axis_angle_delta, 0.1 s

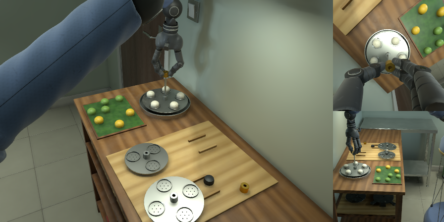R 958 -27 176, -2 5 -100, -50 86 5, 14, tips 0 -18 176, 15 18 178, -15 19 178. Base. Camera 160 -738 710, 62 54 -57, 68 -74 3

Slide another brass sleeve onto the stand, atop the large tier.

position: 0.1 0.0 -3.2; rotation: 0.78 0.61 -0.17 0.1; gripper: 0.0; thumb: 0.0 1.6 -0.7; index: 0.0 -1.2 -0.4; middle: 0.0 -1.4 -0.5
base: 0.0 0.0 0.0
